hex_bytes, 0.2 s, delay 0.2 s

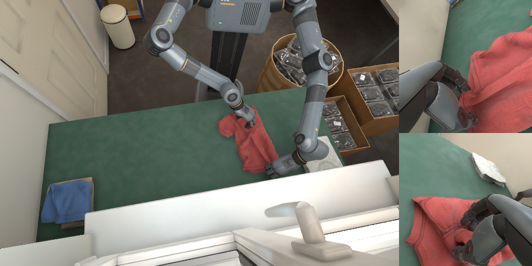R 238 940 458, -1 100 0, 90 1 -44, 42, tips 17 18 124, 26 76 125, 6 76 124, -15 73 121. L 355 940 209, 0 100 0, 90 0 44, 38, tips 17 -19 123, 26 -73 124, 6 -73 125, -15 -71 121. Base. Camera 974, 1 93 38, 100 -1 0

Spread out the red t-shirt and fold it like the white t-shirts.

7FE7CF7D68008008009468008008008008008008008008008008008007FF7D37CF8008008009E380080080080080080080080F801800800800800800800
